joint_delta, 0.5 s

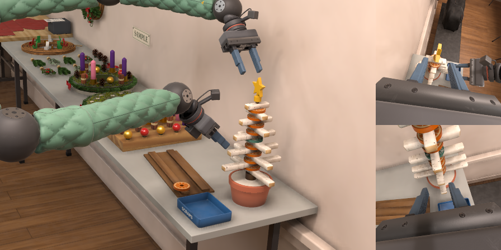R joints 79 22 -85 82 -123 48 -148, 991 91 950, 57 43 -70, 60 -80 0, 46. L joints 100 38 -99 72 -63 48 -28, 1056 191 1144, 43 -56 -71, -80 -60 0, 46. Torso joints 673. Camera 1139 -1582 1628, -14 93 -35, 99 16 4

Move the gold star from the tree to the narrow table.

R504471500448521490471493 L486478503475501494493486
